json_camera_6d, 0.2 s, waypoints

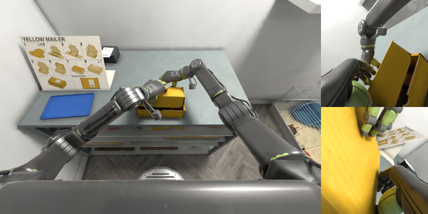R 31 -113 747, -24 44 87, -97 -19 -17, 31, tips 15 24 124, 20 70 125, 4 71 125, -12 72 121, -27 74 109. L -9 -49 600, 7 24 97, -64 75 -14, 75, tips 16 -1 124, 21 -90 125, 4 -90 125, -12 -90 121, -28 -93 108. Base. Head 0 56. Camera 605, 0 -55 -83
{"right": {"position": [0.031, -0.113, 0.747], "rotation": [-0.089, 0.879, -0.469, -0.966, -0.191, -0.174], "gripper": 0.031, "thumb": [0.015, 0.024, 0.124], "index": [0.020, 0.070, 0.125], "middle": [0.004, 0.071, 0.125], "ring": [-0.012, 0.072, 0.121], "little": [-0.027, 0.074, 0.109]}, "left": {"position": [-0.009, -0.049, 0.600], "rotation": [0.761, 0.614, -0.210, -0.645, 0.752, -0.137], "gripper": 0.075, "thumb": [0.016, -0.001, 0.124], "index": [0.021, -0.090, 0.125], "middle": [0.004, -0.090, 0.125], "ring": [-0.012, -0.090, 0.121], "little": [-0.028, -0.093, 0.108]}, "base": [0.000, 0.000, 0.000], "head": [-0.003, 0.984]}

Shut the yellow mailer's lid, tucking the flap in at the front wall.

{"right": {"position": [0.031, -0.113, 0.747], "rotation": [-0.089, 0.879, -0.468, -0.966, -0.191, -0.175], "gripper": 0.032, "thumb": [0.015, 0.024, 0.124], "index": [0.021, 0.070, 0.125], "middle": [0.004, 0.071, 0.125], "ring": [-0.012, 0.072, 0.121], "little": [-0.027, 0.074, 0.109]}, "left": {"position": [-0.010, -0.037, 0.612], "rotation": [0.760, 0.616, -0.207, -0.646, 0.751, -0.138], "gripper": 0.061, "thumb": [0.015, -0.005, 0.124], "index": [0.021, -0.090, 0.125], "middle": [0.004, -0.089, 0.125], "ring": [-0.012, -0.090, 0.121], "little": [-0.028, -0.093, 0.108]}, "base": [0.000, 0.000, 0.000], "head": [-0.002, 0.984]}
